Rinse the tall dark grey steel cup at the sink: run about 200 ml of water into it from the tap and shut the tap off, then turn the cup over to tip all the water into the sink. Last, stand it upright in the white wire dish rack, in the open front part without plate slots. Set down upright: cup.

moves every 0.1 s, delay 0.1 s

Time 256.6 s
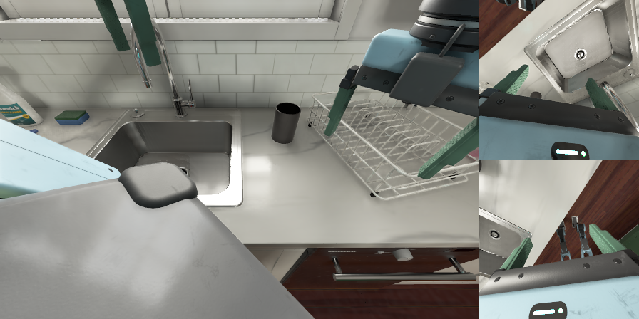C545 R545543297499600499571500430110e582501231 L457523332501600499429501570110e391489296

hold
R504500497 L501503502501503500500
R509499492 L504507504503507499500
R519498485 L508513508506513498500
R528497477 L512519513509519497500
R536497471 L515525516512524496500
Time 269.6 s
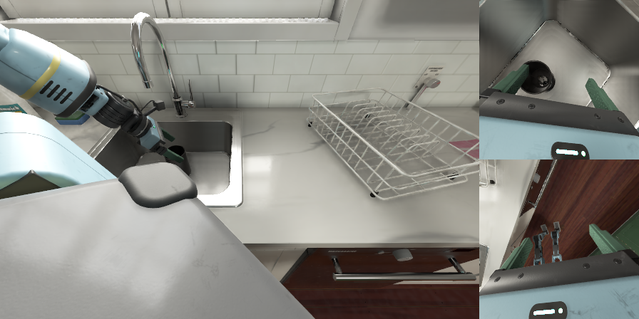C545 R605538250499600499571500430110e611511178 L444604364545586525546501411110e396495311

L518484521510485505500
L518482525512479504500
L518480527513476504500
L518480528514474504500e538488511
L518480527514474504500e531495513
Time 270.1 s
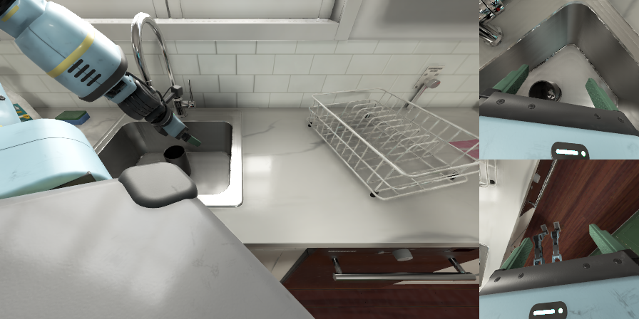C545 R605538250499600499571500430110e611511178 L453595377523582553572522434110e413486315

L514480526513475503500e520503514
L510479526513474501500e510511517
L506479526512474498500e499519519
L503480525511474496500e492524520
L500487516507482497500e493518514
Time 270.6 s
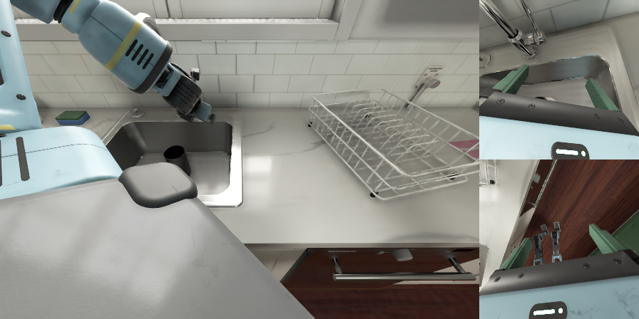C545 R605538250499600499571500430110e611511178 L460584392489567573592535482110e422488323

hold
L500498501
L500499500
L500499501501500499500
L499493509504491497500e496510507
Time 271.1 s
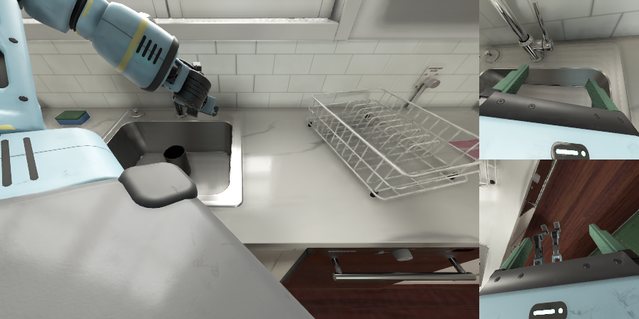C545 R605538250499600499571500430110e611511178 L460581395482564575594533494110e420493327

L498484519508480494500e504513513
L499481524510475492500e513512515
L500480524511474492500e516513515
L499480523511474492500e521511514
L498480522511475492500e521512514
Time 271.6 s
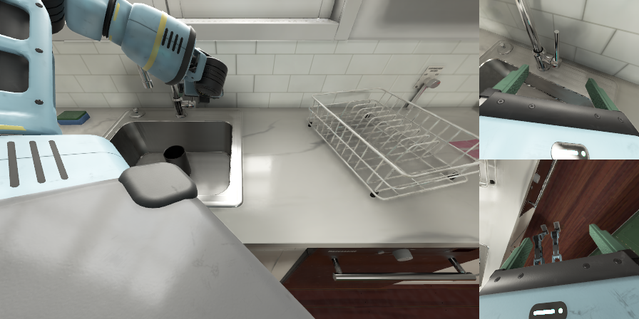C545 R605538250499600499571500430110e611511178 L459573405459555573591520536110e424499333

L499480521511476493500e521512512
L499484518509479494500
L500488514507484495500e518507507
L500491509505489497500e508510507
L499496505502494498500e502508505
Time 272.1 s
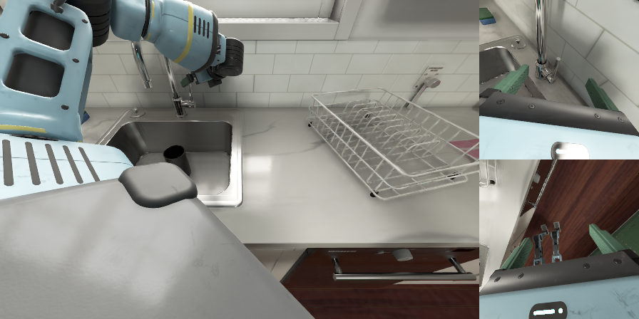C545 R605538250499600500571500430110e611511178 L459564416439550561571501570110e435504339

L499499502e500503502
hold
hold
L498502502501499501460
L494504504501497502460
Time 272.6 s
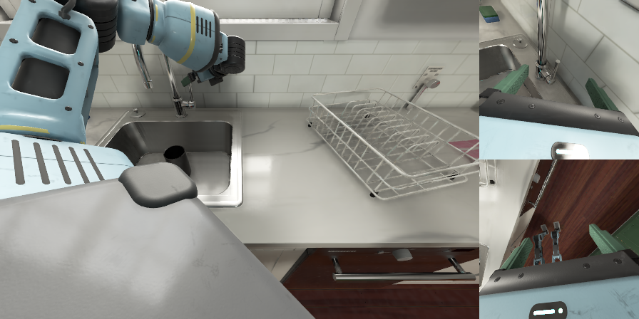C545 R605538250499600499571500430110e611511178 L459563417437550560569500573110e436507341

L491506506502495502460
L488508508502494502460
L486510509502493503460
L485511509502492503466
L485511509503492503500
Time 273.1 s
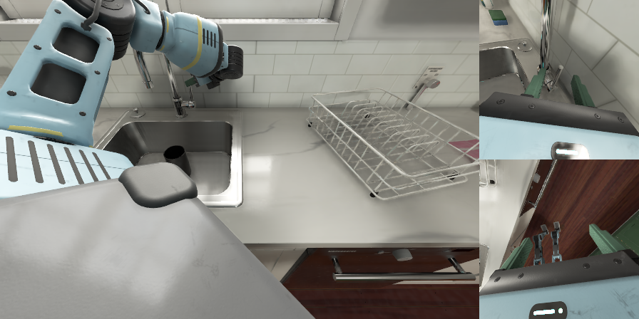C545 R605538250499600499571500430110e611511178 L453567421429545554560500580042e440510343

L486509509503492503500
L490507506502494503500
L494504504501497502500
L497502502
hold
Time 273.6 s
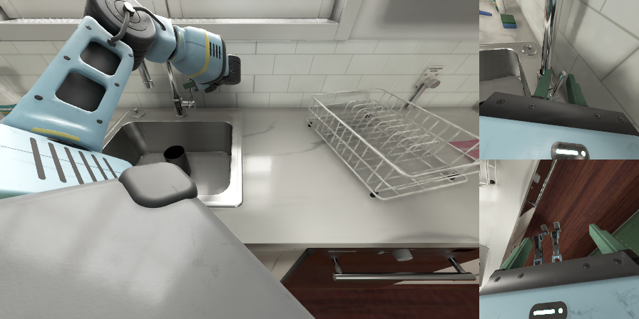C545 R605538250499600499571500430110e611511178 L447571424421539547551500586030e445516345

hold
hold
L500500500500499500470
hold
hold
hold
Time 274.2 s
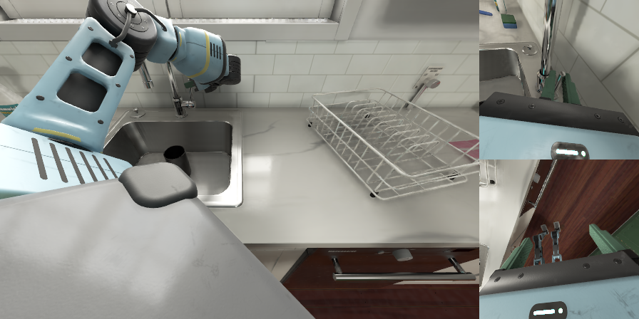C545 R605538250499600499571500430110e611511178 L447571424421539547551500586012e445517345

hold
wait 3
L500500495507501499500
L500499490515501499500
L501500488518501499500
L501500488519500499500
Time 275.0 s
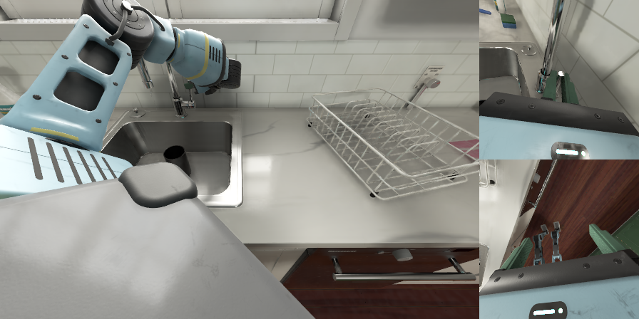C545 R605538250499600499571500430110e611511178 L447571422421534551551491586011e444515345

L501500487520500499500
L501501487521501499500
L501501488521501499500
L501502488521501499500
L501502488521501499500
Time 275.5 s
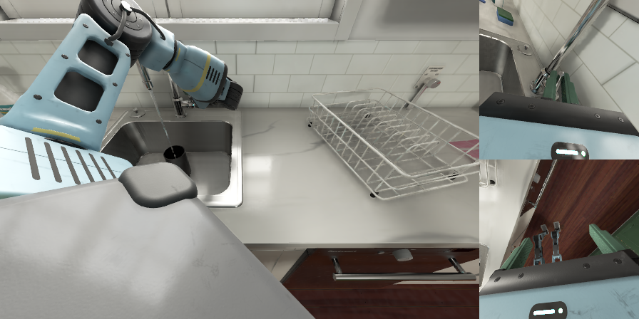C546 R605538250499600499571500430110e611511178 L447573415421515559551463578011e443516345

L501502489520501499500
L501501491517501499500
L501500493514501499500
hold
L501500494
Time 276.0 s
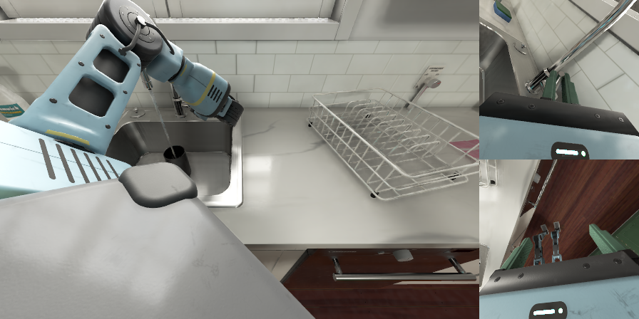C546 R605538250499600499571500430110e611511177 L447575410421500561551443565012e446519346

hold
hold
hold
hold
hold
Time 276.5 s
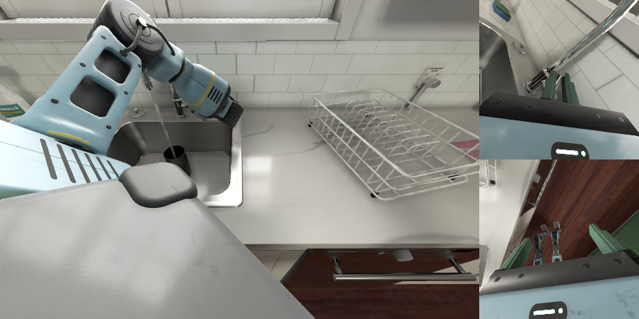C546 R605538250499600499571500430110e611511177 L447575410421499562551443564012e446520346

hold
hold
hold
hold
hold
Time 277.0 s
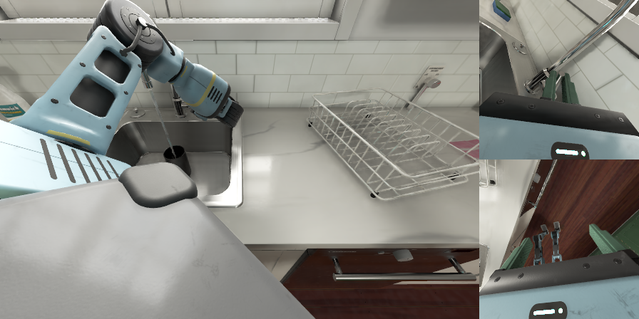C546 R605538250499600499571500430110e611511177 L447575410421499562551442564012e446520346

hold
hold
hold
L501500495
L501497498498500500500
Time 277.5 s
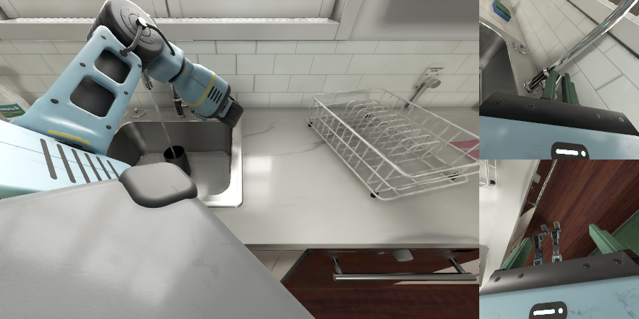C546 R605538250499600499571500430110e611511177 L447575410421499562551442564012e446520346

L501495503491500500500
L501492508486501499500
L501490512484501498500
L501491512484501498500
L501493512484501498500
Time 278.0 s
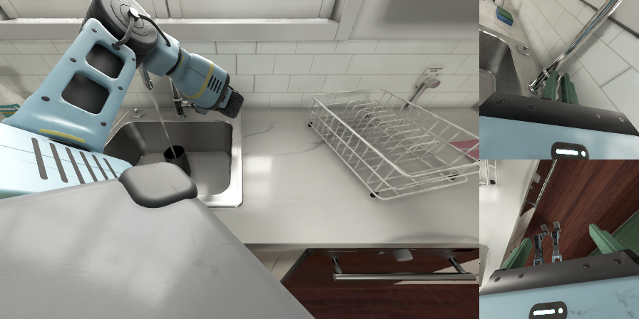C546 R605538250499600499571500430110e611511178 L447574413420511559551459576011e445516345

L500494513483501498500
L500496513483501498500
L500497513483501498500
L500499513483500499500
L500500513482500499500
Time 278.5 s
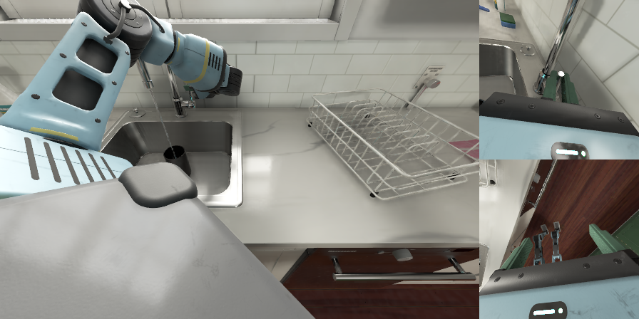C545 R605538250499600499571500430110e611511178 L447571421421531552551487585011e444515345

L500501512483500499500
L500502508487500499500
L500502506492500499500
L500502506493502500500
hold
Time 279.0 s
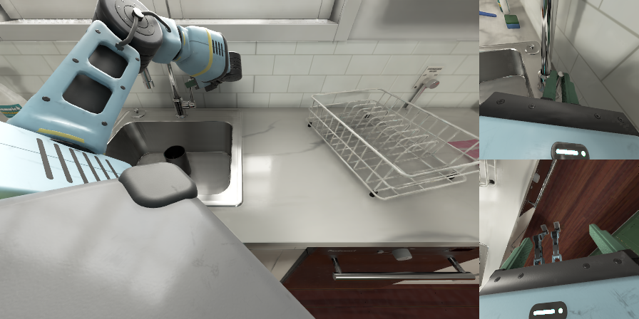C545 R605538250499600500571500430110e611511179 L447571425420543542549506587011e448518347

hold
hold
L500502505497503500540
L500501504499503500540
L499502499502501501540
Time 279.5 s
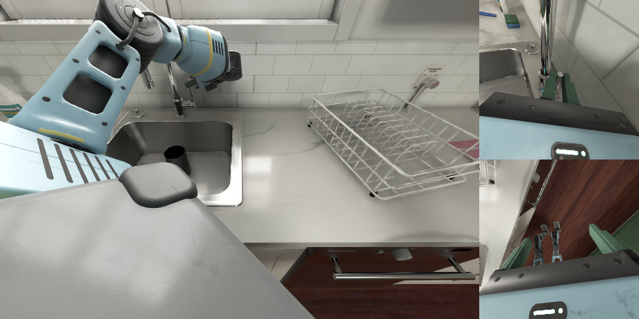C545 R605538250499600500571500430110e611511178 L447571426421543543550506586020e447518346

L501500494504501501540
L506497493503503500533
L511496493501506499500
L518494491500510499500e485493497
L524493486499514499500e481492496
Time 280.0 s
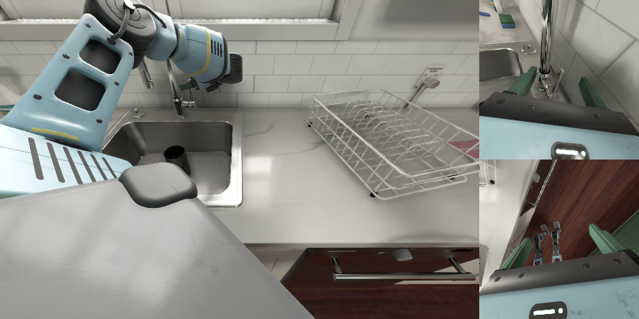C545 R605538250499600499571500430110e611511178 L450570423423541549555502584082e445515345

L525498478500517499500e479489494
L522506471500519499500
L514518464499520499500
L506528460499520499500
L499534458499519499500
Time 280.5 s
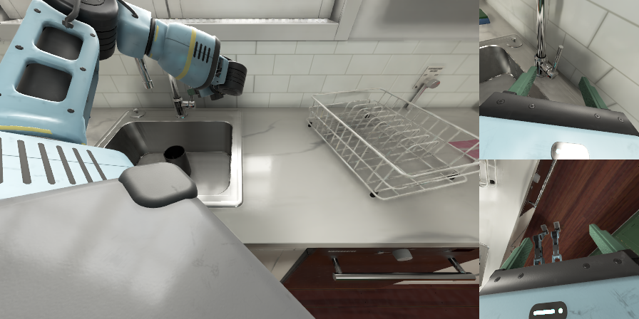C545 R605538250499600499571500430110e611511178 L461572410444543571579501561082e432510342

L493535458498519499500
L486534462495518499500e460512491
L480531468493516499500e456510486
L477528473492514499500e459508483
L478525477492513499500e474491481
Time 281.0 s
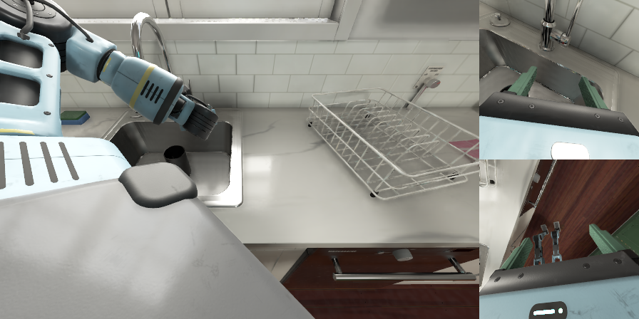C545 R605538250499600499571500430110e611511178 L456590388473550582595502530082e411515337

L477525478492514499500e493472481
L472527476491514500500e497470481
L470526475490514500500
L470526476490514499500
L475522479492512499500
